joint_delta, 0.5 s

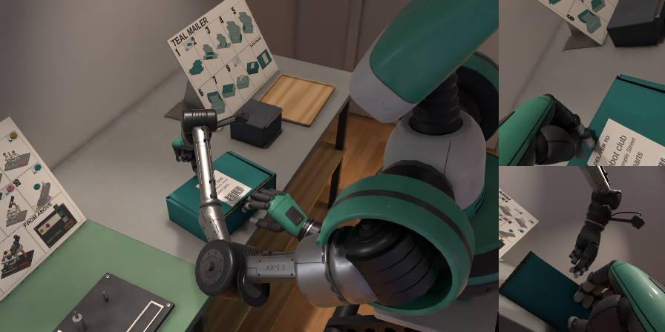R joints -9 19 -48 112 -103 -60 100, 412 -58 782, 86 -12 -50, 49 -7 87, 20, tips 15 29 125, 21 64 126, 4 64 125, -12 65 122, -28 67 109. L joints 62 5 -52 80 37 -80 13, 563 -84 841, -8 6 -99, -76 64 10, 0, tips 15 -67 113, 22 -43 122, 5 -37 118, -10 -44 56, -22 -42 51. Torso joints 203. Base. Camera 19 682 1635, 36 -68 -64, -89 -46 -1

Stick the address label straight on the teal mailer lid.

R500500500500500500500501t500500500i500500500m499501500r500501500l500500500 L482514498498502524480500t504493495i497509495m500502498r500500500l500500501 B500500500
